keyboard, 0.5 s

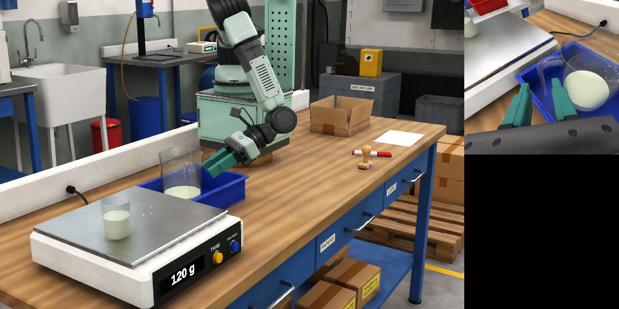R -58 445 1327, -81 49 -32, -38 -3 92, 32. Camera 574, 0 29 96, 100 1 0

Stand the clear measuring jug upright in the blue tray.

> d24 r37 w10
